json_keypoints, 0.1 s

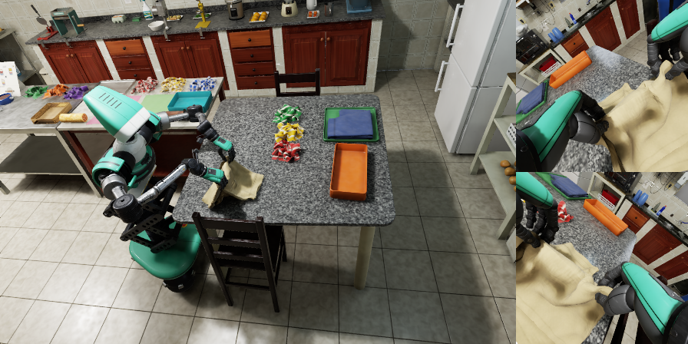R 553 -106 940, -3 13 -99, 98 17 -1, 0, tips 17 44 122, 22 59 126, 4 57 125, -13 52 122, -28 54 109. L 554 64 945, -1 -14 -99, -99 16 -1, 1, tips 17 -44 122, 18 -61 125, 4 -58 125, -12 -54 120, -27 -56 109. Base. Camera 1069 -1245 2109, -19 71 -68, 98 14 -13
{"right": {"points": [556.8, -121.8, 1059.0, 543.4, -107.4, 940.2, 563.1, -103.9, 940.1], "thumb": [17.0, 43.7, 121.9], "index": [22.2, 58.9, 126.0], "middle": [3.6, 57.1, 124.9], "ring": [-12.7, 51.9, 121.9], "little": [-28.0, 53.6, 109.4]}, "left": {"points": [555.3, 80.2, 1064.1, 543.7, 65.7, 945.1, 564.4, 62.2, 945.4], "thumb": [16.6, -43.6, 121.6], "index": [18.4, -61.0, 125.3], "middle": [4.1, -58.3, 124.7], "ring": [-11.9, -54.4, 119.7], "little": [-27.4, -55.7, 109.1]}, "base": [0.0, 0.0, 0.000]}

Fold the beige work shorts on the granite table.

{"right": {"points": [556.8, -121.9, 1060.9, 543.2, -107.6, 942.1, 562.9, -104.1, 942.0], "thumb": [20.4, 72.8, 105.4], "index": [20.1, 35.8, 115.9], "middle": [4.1, 48.3, 120.7], "ring": [-12.7, 52.1, 121.9], "little": [-28.0, 53.5, 109.4]}, "left": {"points": [555.8, 80.0, 1066.3, 544.6, 65.4, 947.3, 564.3, 62.1, 947.5], "thumb": [19.6, -72.1, 104.6], "index": [19.6, -39.2, 116.4], "middle": [4.7, -48.7, 120.5], "ring": [-11.9, -53.8, 119.5], "little": [-27.5, -55.6, 109.1]}, "base": [0.1, -0.1, 0.000]}
